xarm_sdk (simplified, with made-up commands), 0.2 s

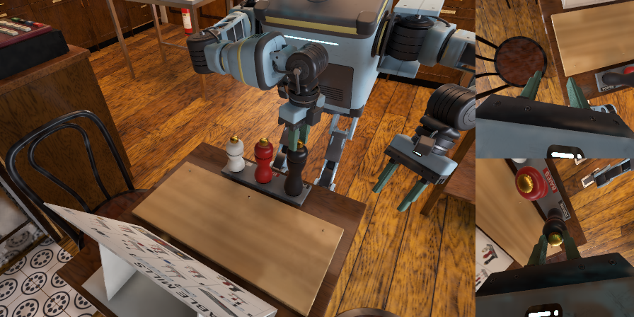R 445 100 960, 0 0 -100, -96 28 0, 31. L 503 337 946, 43 -21 -88, -43 -90 0, 50. Base. Camera 1007 301 1430, -61 -43 -66, -54 84 -5
right.set_servo_cartesian([445.3, 100.1, 960.1, -180.0, 0.1, -106.0])
right.set_gripper_position(240)
left.set_servo_cartesian([503.4, 336.7, 945.8, 180.0, -28.7, -25.8])
left.set_gripper_position(388)
base.move(0.0, 0.0, 0.0)

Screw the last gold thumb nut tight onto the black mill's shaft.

right.set_servo_cartesian([445.3, 100.2, 960.1, -180.0, 0.1, -106.1])
base.move(0.1, 0.1, 0.0)
